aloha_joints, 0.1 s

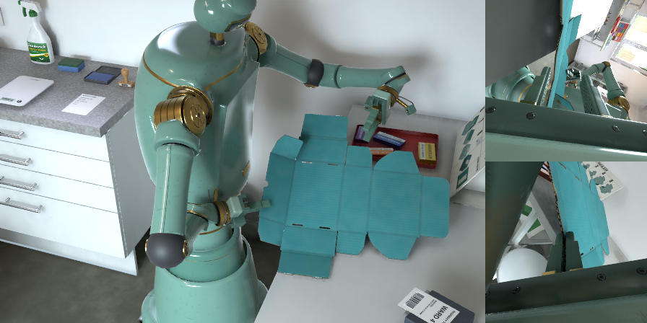R joints 30 56 -112 129 -73 -66 72, 238 -84 69, 71 69 -12, 47 -35 81, 3. L joints 46 44 -29 89 151 -112 58, 465 195 187, -22 -85 -47, -2 -48 88, 45. Torso joints 304. Base. Camera 666 -1429 1153, -29 78 -55, 94 33 -2
[0.796, 0.763, -0.499, 1.546, 2.637, -1.961, 1.010, 0.41, 0.528, 0.980, -1.949, 2.260, -1.277, -1.155, 1.261, 0.02, 0.304, 0.000, 0.000, 0.000]

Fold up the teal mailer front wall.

[0.796, 0.743, -0.514, 1.504, 2.649, -1.976, 0.993, 0.41, 0.528, 0.978, -1.948, 2.256, -1.282, -1.157, 1.270, 0.00, 0.304, 0.000, 0.000, 0.000]
